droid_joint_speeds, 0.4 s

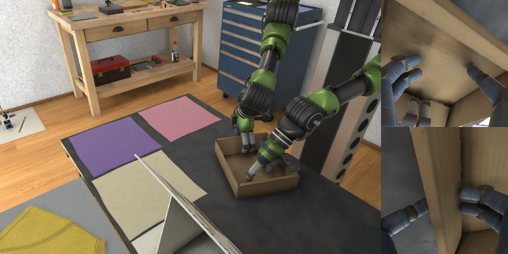R joints -37 18 52 -20 -99 -32, 427 4 13, 3 7 -100, 32 94 7, 31, tips 0 -23 128, 12 25 130, -12 25 130. L joints -7 -6 81 2 -34 -160, 469 135 22, 1 -25 -97, 99 15 -3, 64, tips 0 41 145, 12 -41 147, -12 -40 146. Torso joints 820. Base. Camera 962 540 617, -43 -70 -58, -86 51 1

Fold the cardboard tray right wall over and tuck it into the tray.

[0.01, -0.02, 0.04, -0.01, -0.02, -0.02, 0.80, 0.000, 0.003, -0.001, 0.000, -0.006, 0.000, 0.000, -0.003, 0.000, 0.00, 0.00, 0.00, 0.00, 0.00, 0.00, 0.48, 0.000, 0.000, 0.000, 0.000, 0.003, -0.002, 0.000, 0.000, 0.000, 0.000, 0.000, 0.000, 0.000]
